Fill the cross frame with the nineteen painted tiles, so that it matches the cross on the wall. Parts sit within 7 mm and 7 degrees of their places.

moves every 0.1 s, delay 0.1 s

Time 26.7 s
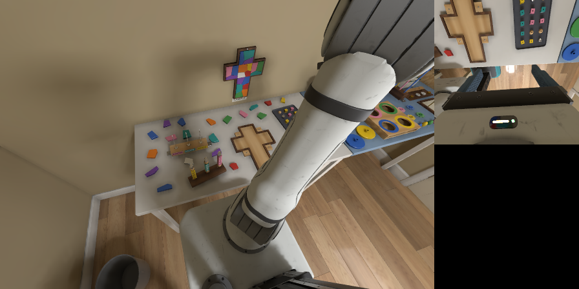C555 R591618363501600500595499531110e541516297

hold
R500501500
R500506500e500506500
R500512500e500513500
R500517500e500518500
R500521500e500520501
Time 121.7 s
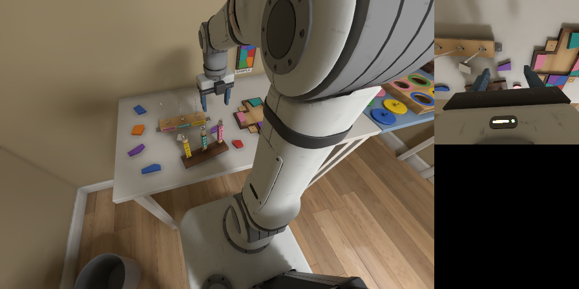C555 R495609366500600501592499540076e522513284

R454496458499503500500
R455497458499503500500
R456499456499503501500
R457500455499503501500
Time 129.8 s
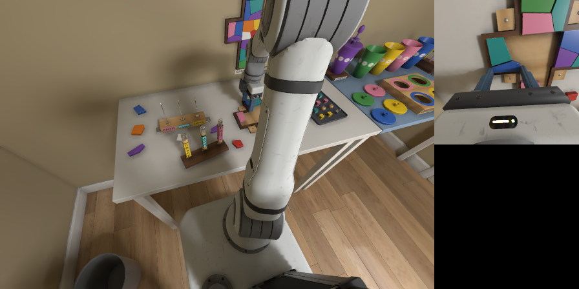C555 R532629392501600501528501404064e527520313

R500498500
R500494500
R494489494500498500500
R484484484500493500500
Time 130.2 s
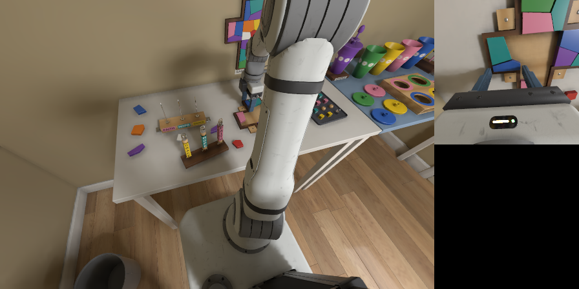C555 R532628392500600501528501404067e527519312

R473485473500489500475
R466491466500487500500
R462496462499486500500
R461498461499486500500
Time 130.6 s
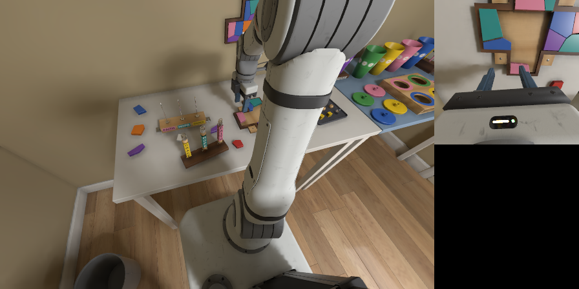C555 R521623381501600501541501409050e524516301

R462501463500486501500
R465503466500487501500
R474505474499491501500
R486507486499495500500
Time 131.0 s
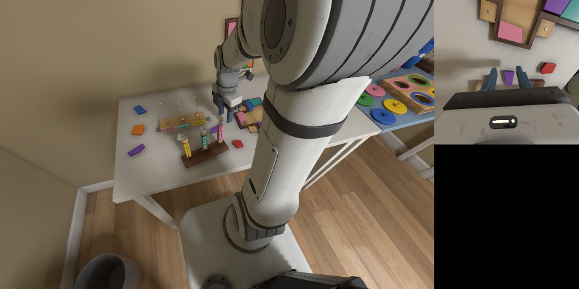C555 R505623365500600501559501419042e522513288

R495506495
R498503499
R500501500500500501500
R500500500
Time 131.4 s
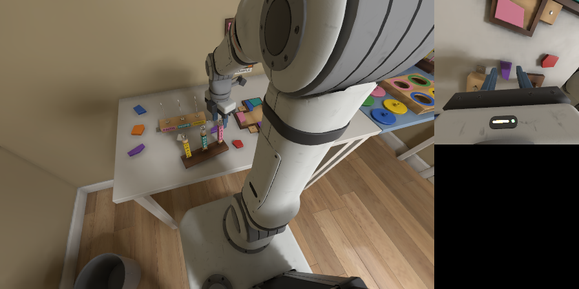C555 R501625361501600501563500422042e521513287

hold
R500504500500499500500
R500511500
R500513500500499500500
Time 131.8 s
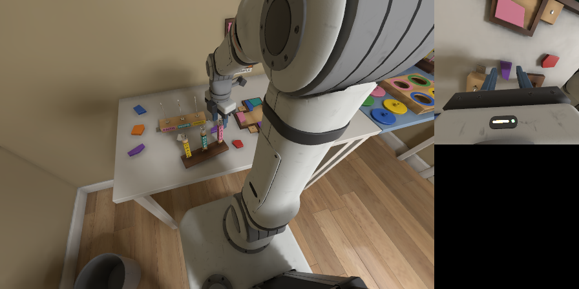C555 R501626361500600501563501423042e521513287

R500511500
R501507500
hold
R500500500
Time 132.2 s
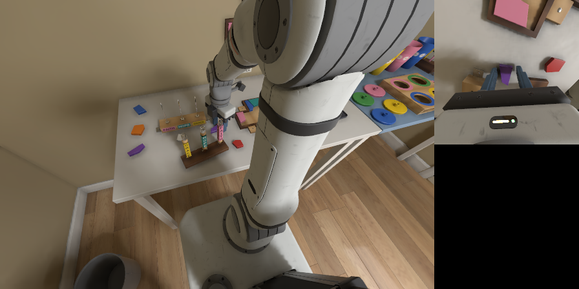C555 R501630361500600501564501423042e521514290

R499500500500500500479
hold
hold
hold
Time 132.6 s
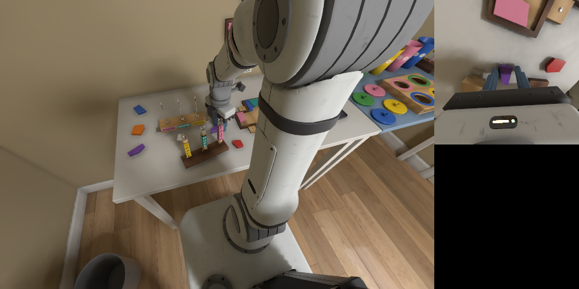C555 R501631361500600500564501423033e521514291

hold
hold
R501499500500500500492
hold
hold
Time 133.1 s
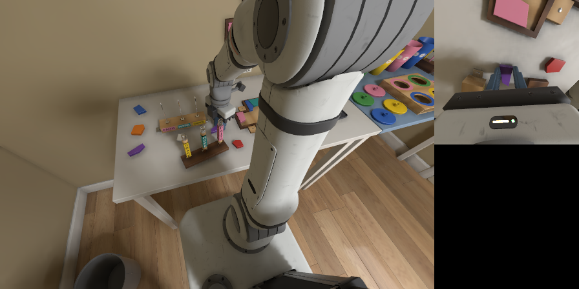C555 R502630361500600501564501423027e521514291

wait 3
R500495500
R503489502
R517484511500502500500
R534483521500504500500
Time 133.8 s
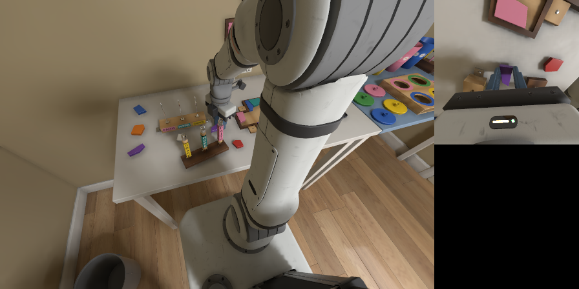C555 R502628362500600501564501423027e521513289

R547487528500505500500
R553493532500505499500
R556498534500505499500
R556500534500505499500
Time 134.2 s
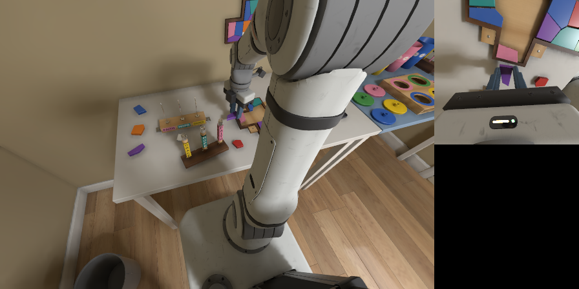C555 R520623373499600500559501419027e524514294

R553502532501505499500
R547504528501505499500
R532505519
R516506510500502499500
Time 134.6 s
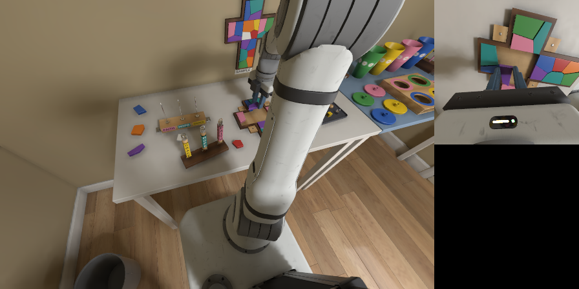C555 R543623387500600501552501415027e530517307

R505505504
R501502501
hold
hold
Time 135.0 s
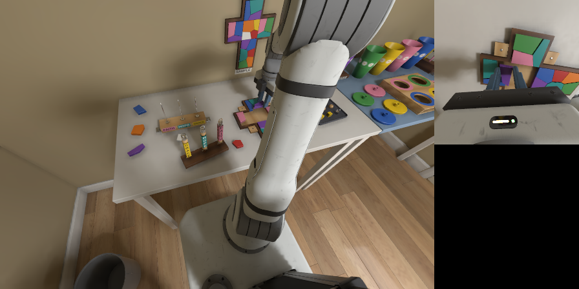C555 R547625389500600501551500414027e531519310

R500503500500499500500
R500506500
R500507500
R500506500
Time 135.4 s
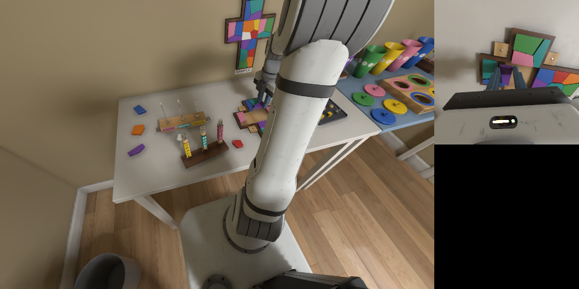C555 R547626389500600501552500414027e532519311

R499504502
R499502503
R499501504
R499500504
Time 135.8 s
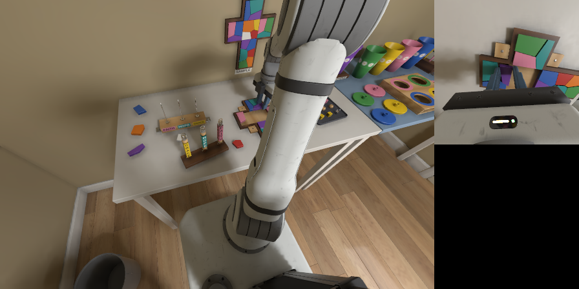C555 R547628390501600501552500414027e532520312

hold
hold
hold
R499500501500500500510
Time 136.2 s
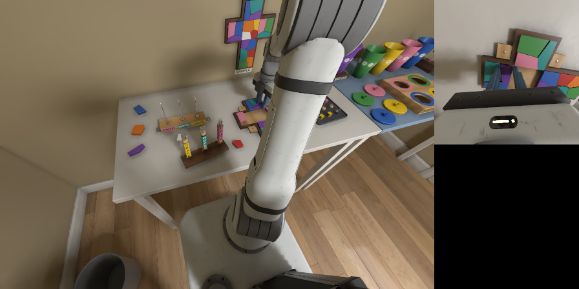C555 R547628391501600501552500414027e532520313

R499500501500500500507
hold
hold
R500497499
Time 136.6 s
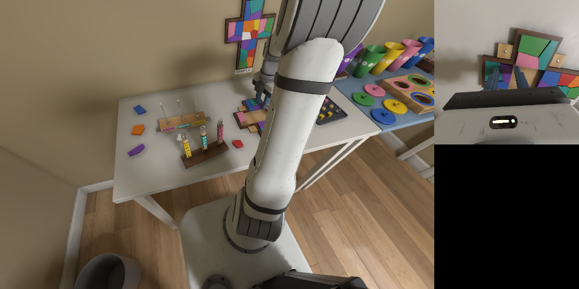C555 R547629391501600501552500414034e532520313

R499492499
R488488501500500500532
R470486503
R454489504
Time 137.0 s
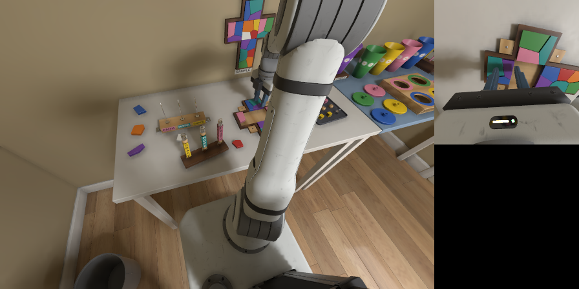C555 R543625392501600501552500414034e531519312

R444494505
R439497505
R438499505
R438500505500499501500
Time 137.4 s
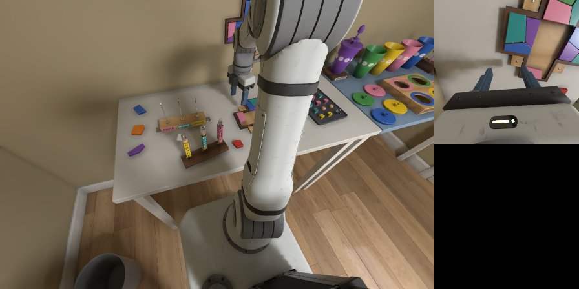C555 R518622394501600501552500414066e524519311

R438500504
R438500503
R438500501
R437500500
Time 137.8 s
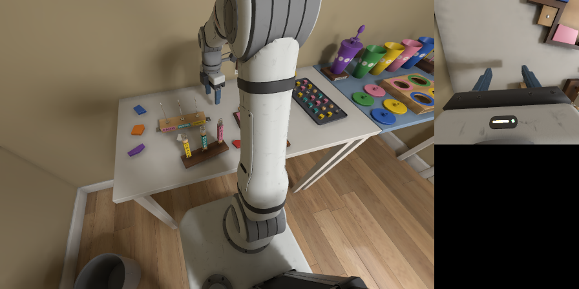C555 R491622395501600501552500415066e515521314

R437500498
R438500497500499501500
R439500496
R438500494
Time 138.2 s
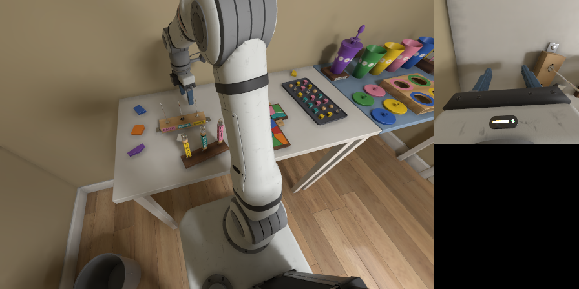C555 R464622394500600501553500415066e504524318

R438500493
R439500492
R439500492
R441501492500499501500
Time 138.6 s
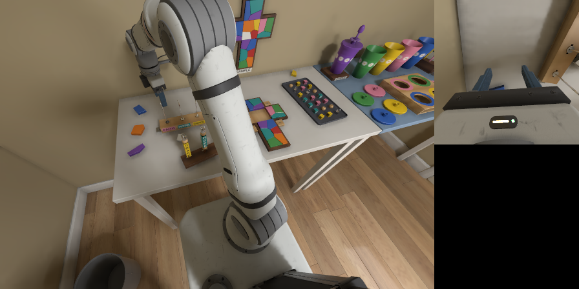C555 R436622391500600501553500415066e491529321

R446503492
R460505494
R478507497
R492506499
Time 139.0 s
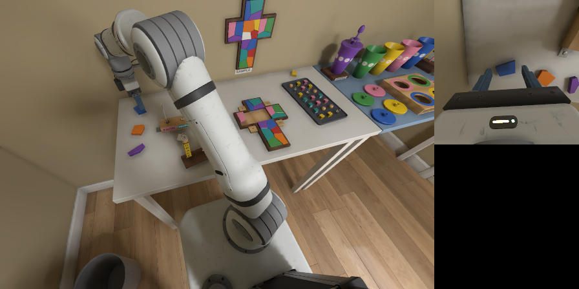C555 R416624388500600501554501416066e479537323

hold
hold
hold
R500507500
R500514500
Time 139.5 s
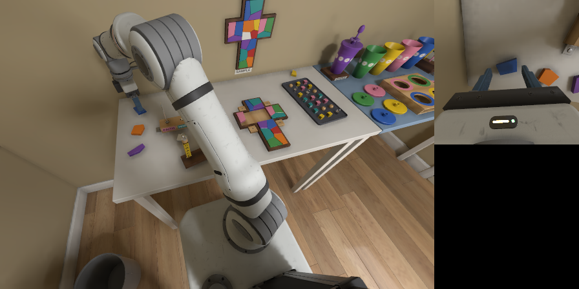C555 R415625388499600501554501416066e478538324

R500514500
R500509500
R500504500
hold
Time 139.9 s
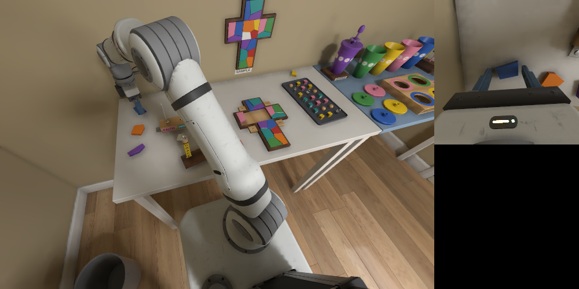C555 R415630388499600501554501416066e477539325

R500500500500500500480
hold
hold
hold
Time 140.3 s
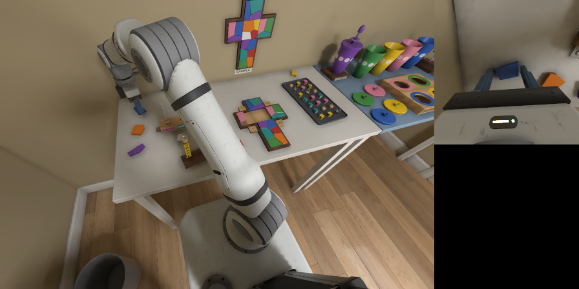C555 R415631388499600501554501416056e477540325

hold
hold
R500499500500500500493
R500499500500500500504
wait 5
R501495500
R505489500
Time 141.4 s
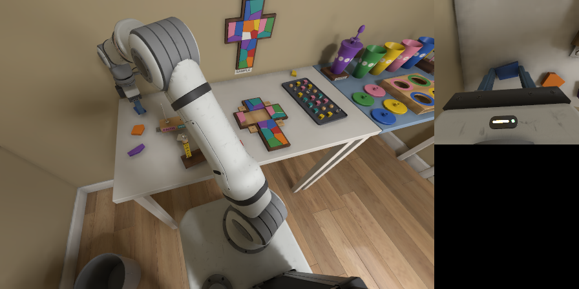C555 R415631388499600501554501416051e477540325

R521483503500503500500
R538482507500505500500
R552486511500507500500
R559493512500508499500
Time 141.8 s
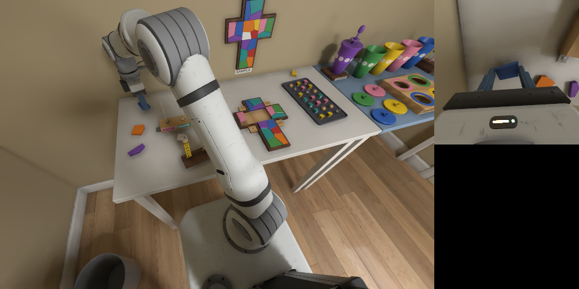C555 R423625389499600501550501414051e483535323

R563497512500508499500
R563499511500508500500
R563500507500508500500
R563500504500508499500
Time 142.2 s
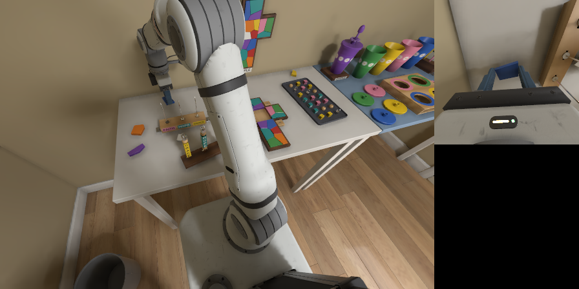C555 R450623394499600501540501408051e496528321

R564499500500508499500
R564499496500508499500
R563500491500508499500
R562500488500508499500
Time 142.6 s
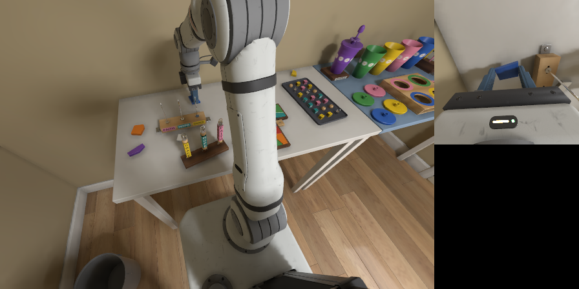C555 R478623395499600501528501404051e509522316

R562500484500508499500
R561499480500508500500
R560499477500508500500
R558500477500508499500
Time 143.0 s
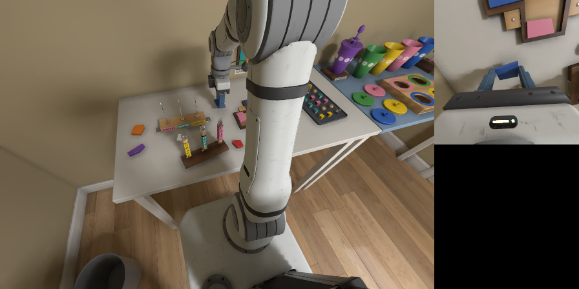C555 R505623388499600501516501401051e519518307

R554502478499508499500
R548503481499507499500
R532505487500504499500
R516506493
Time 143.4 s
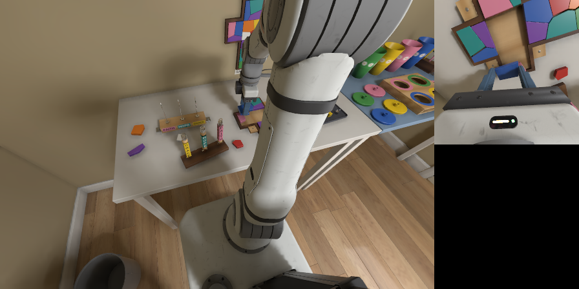C555 R529623379499600501504501400051e526515299

hold
R502501500
R500500500500501500500
hold
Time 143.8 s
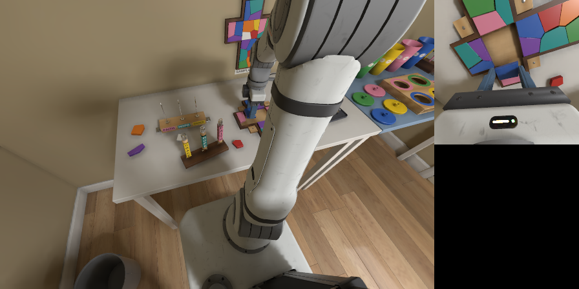C555 R533625377500600501504501400051e526515298

hold
R500502501
R500505501
R500507500
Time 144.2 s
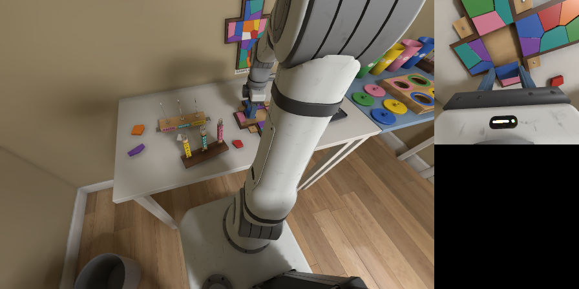C555 R533625377500600501503501400051e527515299

R500507500
R498505501
R497502503
R498500502
